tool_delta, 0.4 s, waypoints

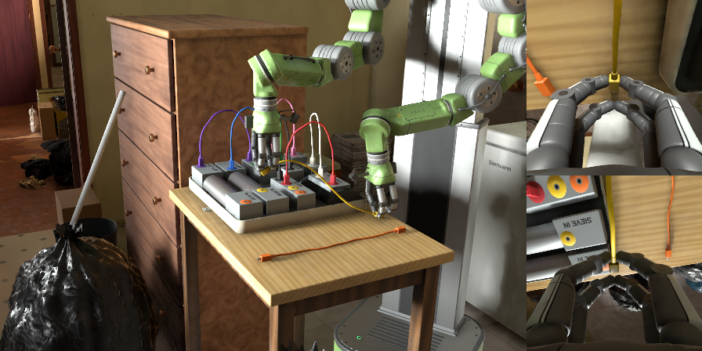R 7 450 1449, 0 100 0, 27 0 -96, 3, tips 19 -10 146, 18 9 146, -18 6 146, -18 -6 146. L 344 610 1541, 16 99 4, -27 0 96, 10, tips 18 13 147, 18 -14 147, -18 -6 144, -18 7 144. Base. Camera 636, 0 31 95, 100 0 0

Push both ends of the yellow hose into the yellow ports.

R500500500500500500497t500508497i500488495m500490496r500509496 L502500499500500500507t500504500i500496500m500496500r500504500 B500500500
